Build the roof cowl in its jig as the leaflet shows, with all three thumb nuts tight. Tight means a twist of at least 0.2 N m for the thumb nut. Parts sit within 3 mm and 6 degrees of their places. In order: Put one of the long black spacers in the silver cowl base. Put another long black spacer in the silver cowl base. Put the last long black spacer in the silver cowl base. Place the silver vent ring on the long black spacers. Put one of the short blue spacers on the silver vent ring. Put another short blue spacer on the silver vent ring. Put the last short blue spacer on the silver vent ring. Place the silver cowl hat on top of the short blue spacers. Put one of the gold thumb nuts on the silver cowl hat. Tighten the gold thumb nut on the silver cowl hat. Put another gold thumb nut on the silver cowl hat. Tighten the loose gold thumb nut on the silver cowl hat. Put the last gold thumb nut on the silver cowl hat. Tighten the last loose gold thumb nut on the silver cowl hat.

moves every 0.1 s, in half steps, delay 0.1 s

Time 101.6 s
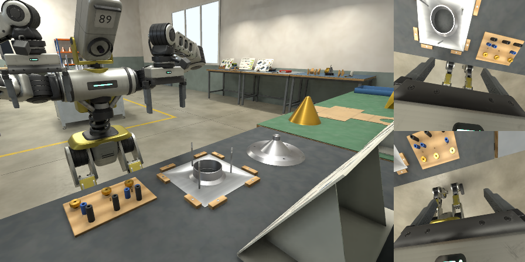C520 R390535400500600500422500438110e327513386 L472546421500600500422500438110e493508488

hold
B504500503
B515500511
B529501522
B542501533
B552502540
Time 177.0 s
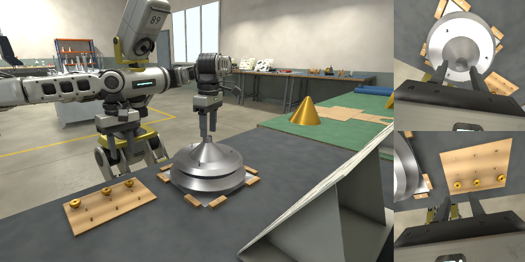C520 R440576399500600500432500427042e370526384 L506564420500600500449500414052e523517490

R504590502498478500500 L555492583
R500580500500494500500 L556502587
R500556500 L556504589
R500528500 L554502589
L554502587
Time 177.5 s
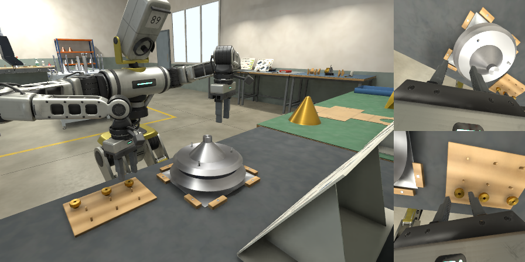C520 R441594400499600500452500412042e372532383 L520561442500600499449500414052e535515512

R500500500 L556502587
L556504589e511508590
L556504587e505508591
L556502587e500512585
L556502587e494512582
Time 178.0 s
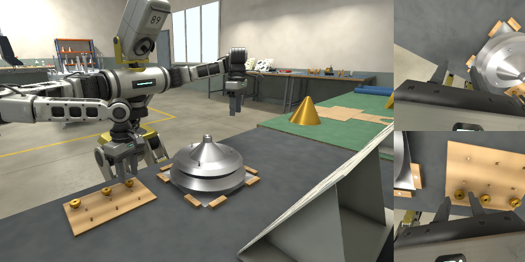C520 R441595400500600500452500412042e372532383 L536561466500600499449499414052e540518537

Re500490502 L556502587
L554502587
L551502583
L541502565
L529502544
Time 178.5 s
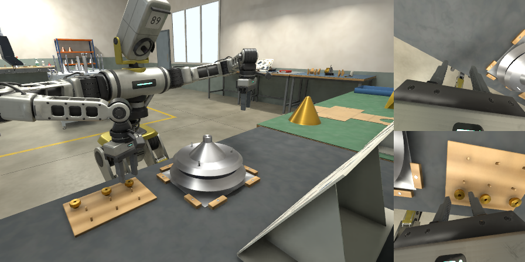C520 R441595400500600500452500412042e372531383 L551562489500600499449499414052e537522558

L516500522
hold
hold
hold
hold
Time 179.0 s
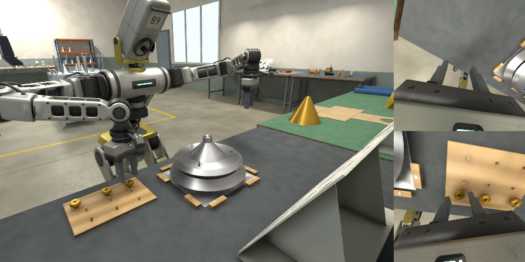C520 R441595400500600500452500412042e372531383 L555562495500600500449500414052e536524563

R500510500
R498522500
R498526500
R500522500
R500512500
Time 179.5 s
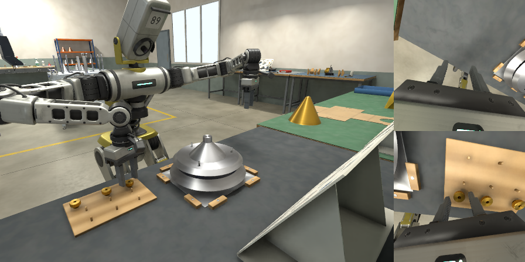C520 R441599400500600500452500412042e372533383 L555562495500600500449500414052e536524563

hold
hold
R500500500500500500460
R500500500500500500460
R500500500500500500474
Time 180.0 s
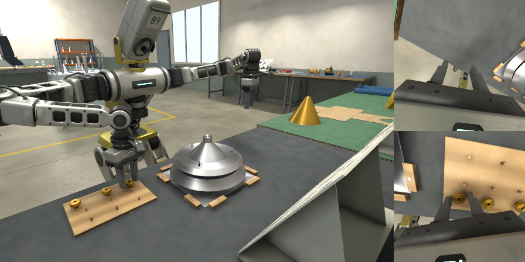C520 R441600400500600500452500412026e372533383 L555562495500600500449500414052e536524563

hold
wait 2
R500480500
R502456500
R514430504
R531416508500498500500
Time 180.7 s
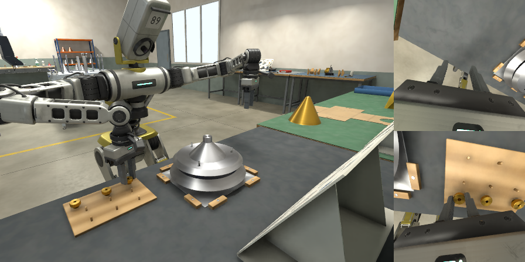C520 R441596400500600500452500412026e372532383 L555562495500600500449500414052e536524563

R557424515500494500500
R578442521500492500500
R588452525500492500500
R590454525500492500500
R590456523500492500500e594470509
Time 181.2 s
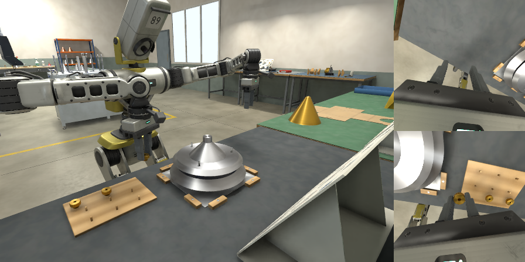C520 R457578404500600500456500410026e389525381 L555562495500600500449500414052e536524563

R592458523500492498500e591468517
R592458525498492498500
R592458525498492498500
R594462525500492500500
R596470525500492500500
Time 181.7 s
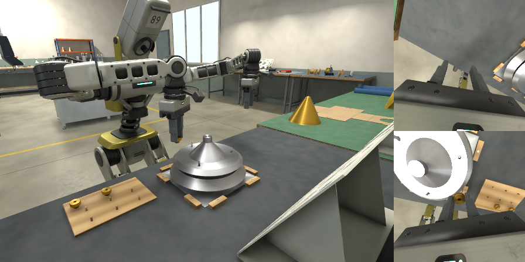C520 R485565411500600500464500407026e420516388 L555562495500600500449500414052e536523563

R598478526500492498500
R598484526500492498500
R598492526498492498500
R598502526498492498500
R592522523498494498500
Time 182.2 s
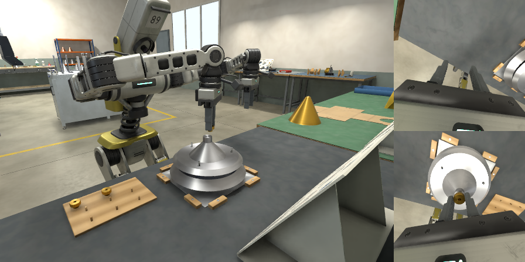C520 R509560417499600501470500405026e439515401 L555562495500600500449500414052e536523563

R578540517498494498500
R547548510
R520544502 L500500500
R504528498
R500510498500500500500
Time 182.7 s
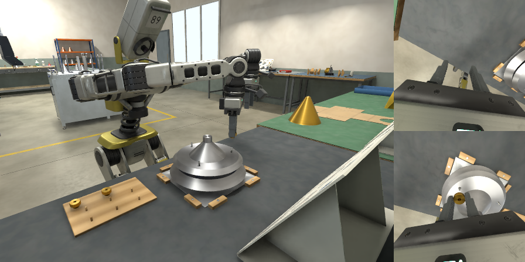C520 R525569421500600500474500403026e453521416 L555562495500600500449500414052e536523563

hold
hold
R500516500
R500530500
R498532498
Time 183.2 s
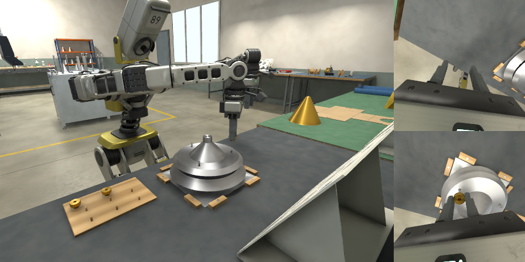C520 R525572421500600500474500403026e454522416 L555562495500600500449500414052e536523563

R498524498
R500520500
R500518500
R500518500
R500518500
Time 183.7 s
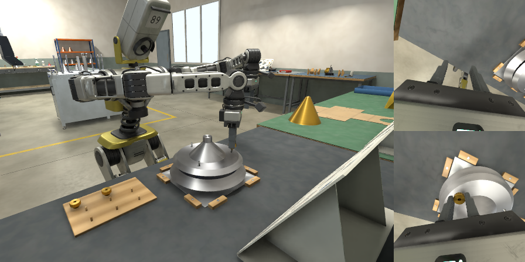C520 R525579421500600500474500403026e453525415 L555562495500600500449500414052e536523563

R500512500
hold
hold
R500504500500548500500
R500504500500596500500
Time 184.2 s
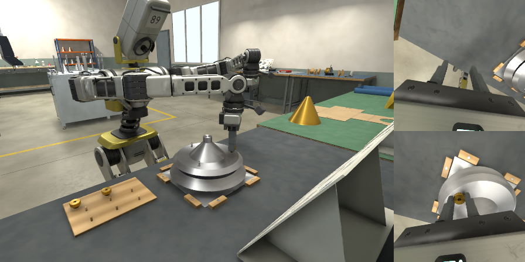C520 R525580421500600500461500408026e453526414 L555562495500600500449500414052e536523563

R500504498500614500500
R500504498500614500500
R500504500500616500500
R500504500500616500500
R500504500500616500500
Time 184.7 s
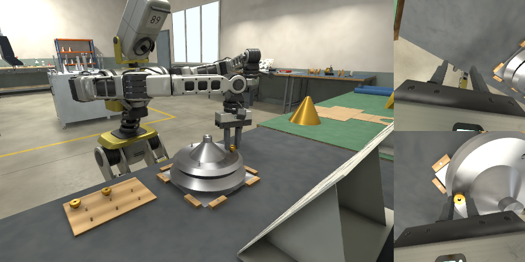C520 R525581421500600500402500478026e453526414 L555562495500600500449500414052e536523563

R500504498500616500500
R500504498500618500500e502490502
R500504498500618500500
R500504498500616500500
R500504498500616500500
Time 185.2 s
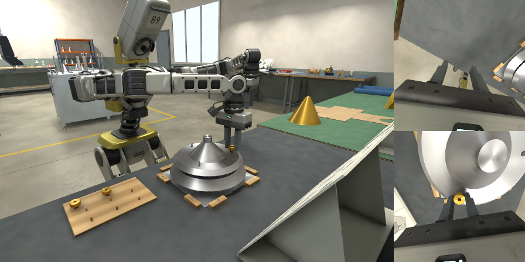C520 R525581421500600500435500576026e453524415 L554562495500600500449500414052e536523563

R500504498500616500500
R500504498500616500500
R500504498500616500500
R500504498500618500500
R500504498500618500500
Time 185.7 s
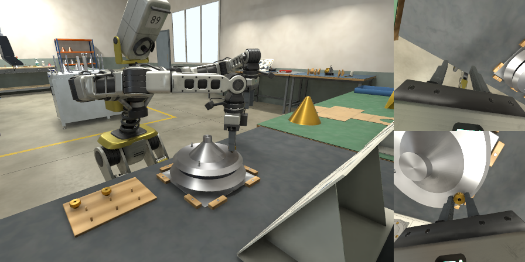C520 R525581421500600500535500594026e453523415 L555562495500600500449500414052e536523563

R500504498500616500500
R500504498500616500500
R500504498500616500500
R500504498500616500500
R500504498500616500500
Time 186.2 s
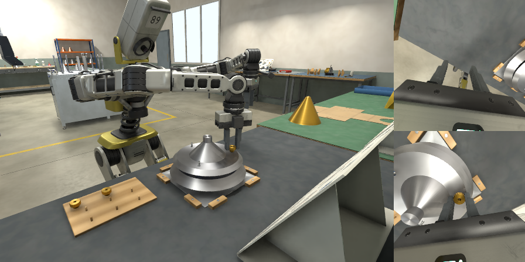C520 R525581421500600500599500513026e453522415 L555562495500600500449500414052e536523563

R500504498500618500500
R500504498500618500500
R500504498500616500500
R500504498500608500500
R500504498500568500500
